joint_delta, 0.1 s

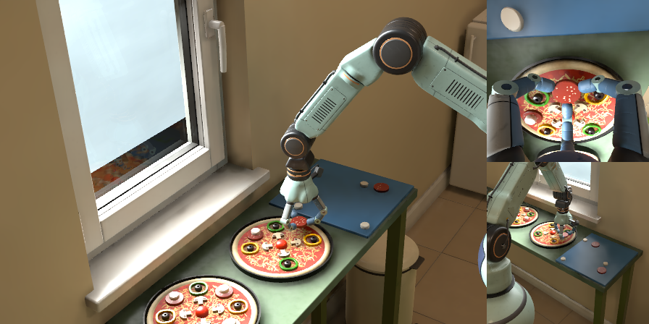R joints -5 45 92 -2 35 -132, 526 52 36, 0 -1 -100, -75 66 -1, 39, tips 0 -30 132, 23 13 132, -23 12 133. Torso joints 284. Base. Camera -81 1436 1097, 42 -76 -50, -89 -46 -5

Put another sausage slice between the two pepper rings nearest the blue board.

R501517496503485499485t500502499i494498498m506498498 B500500500
